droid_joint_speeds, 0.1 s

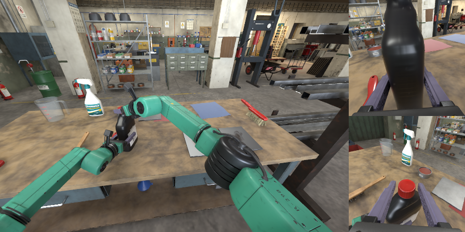R joints 85 -2 -67 34 -102 32 -10, 704 151 224, 72 58 -39, 63 -78 0, 50. L joints 50 42 -52 74 -140 12 21, 704 153 79, 93 -29 -21, -30 -95 0, 57. Torso joints 738. Camera 144 -11 513, 84 -12 -52, -14 -99 0

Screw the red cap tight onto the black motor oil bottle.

[-0.15, -0.24, 0.62, -0.59, 0.80, 0.30, -1.71, 0.37, 0.00, 0.00, 0.00, 0.00, 0.00, 0.00, 0.00, 0.42, 0.000]
